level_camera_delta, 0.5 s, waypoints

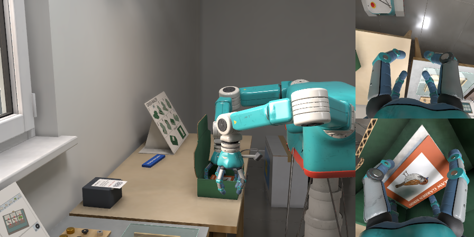R 170 630 1706, 0 100 0, -97 0 24, 103, tips 0 -59 124, 82 0 119, 0 58 123, -80 0 120. L 164 521 1340, 1 100 0, 67 -1 -74, 54, tips 0 33 123, 33 0 123, 0 -34 123, -33 0 123. Base. Camera 1410, 0 21 98, 100 1 0

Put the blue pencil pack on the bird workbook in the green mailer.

R514428498500500500502t500500499i513500491m500501500r487500491 L500500500500500500501t500500500i500500500m500500500r500500500 B500500500
